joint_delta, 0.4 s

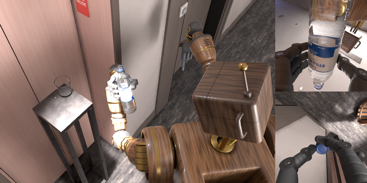R joints 74 -11 33 1 -103 -168, 760 -87 1191, 6 8 -100, -100 2 -6, 26, tips 0 -20 145, 23 -3 143, 0 24 147, -23 87 141. L joints 32 15 98 8 111 78, 359 303 1450, -87 -10 48, 15 -99 6, 50, tips 0 37 145, 23 -31 146, 0 -32 146, -23 -32 146. Torso joints 905. Camera -302 346 2295, 60 -9 -79, -12 -99 2

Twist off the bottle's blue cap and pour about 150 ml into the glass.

R499500502500499500485t500509497i500500500m500483494r500500500 L492484531711491612486t500480496i500510498m500512497r500510498
